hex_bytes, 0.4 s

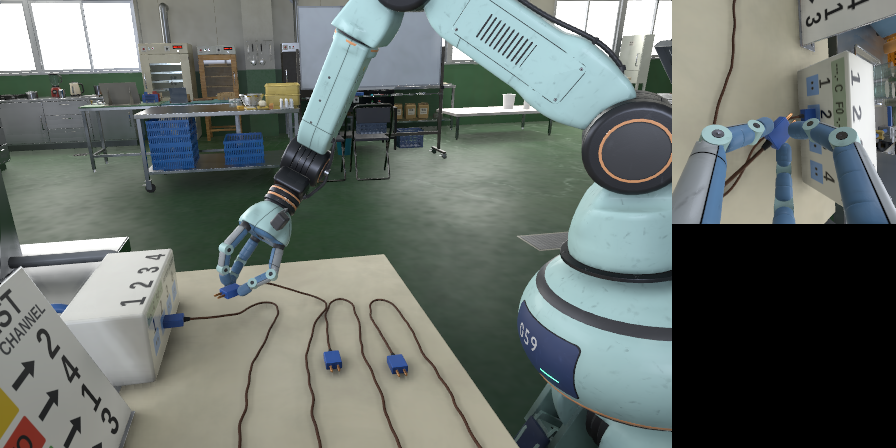R -182 348 727, -49 71 -50, -87 -35 36, 21, tips 0 -21 146, 12 7 143, -18 10 145. Base. Camera 445, -1 32 95, 100 2 0

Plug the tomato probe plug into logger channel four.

6729B57C25EA6D9A72F448008008007E57F27F482A7F67F2800800800
